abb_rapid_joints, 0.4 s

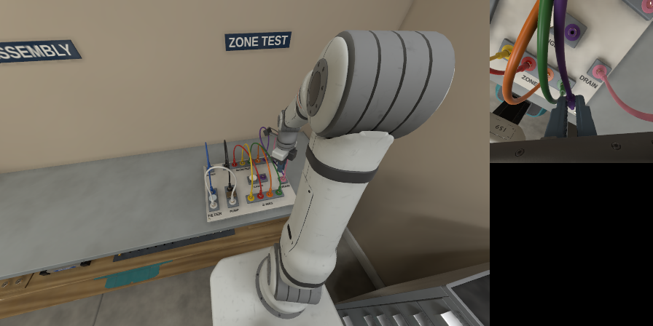R joints 18 7 125 -2 50 -54, 423 -122 161, -3 -2 -100, 61 -79 -1, 10. Torso joints 462. Base. Head -13 46. Camera 2 132 675, 68 -16 -72, -22 -97 0
MoveAbsJ [17.7,7.3,124.7,-1.9,49.5,-54.1], vmax, fine, tool0;
g_MoveTo 10.1;
Set_torso [462.0];
Set_base [0.0,0.0,0.0];
Set_head [-12.9,45.9];

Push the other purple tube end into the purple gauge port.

MoveAbsJ [20.9,8.4,129.6,14.7,40.6,-82.8], vmax, fine, tool0;
g_MoveTo 0.0;
Set_base [-0.1,0.0,0.0];
